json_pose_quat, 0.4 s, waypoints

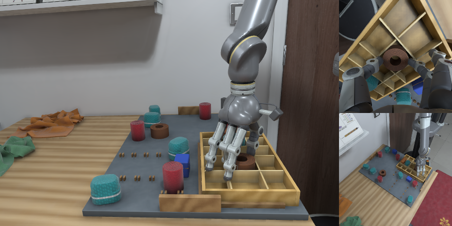R 475 278 82, -1 -2 -100, 61 79 -2, 66, tips 0 -46 176, 30 94 176, 0 44 178, -30 94 176. Camera 504 932 423, 23 -92 -31, -97 -22 -6
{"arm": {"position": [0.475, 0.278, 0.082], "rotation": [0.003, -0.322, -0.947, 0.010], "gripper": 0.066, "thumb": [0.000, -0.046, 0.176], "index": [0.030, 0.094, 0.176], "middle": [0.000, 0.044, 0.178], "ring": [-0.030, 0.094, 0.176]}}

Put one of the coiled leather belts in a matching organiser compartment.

{"arm": {"position": [0.474, 0.278, 0.082], "gripper": 0.074, "thumb": [0.000, -0.050, 0.176], "index": [0.030, 0.108, 0.169], "middle": [0.000, 0.047, 0.178], "ring": [-0.030, 0.107, 0.170]}}
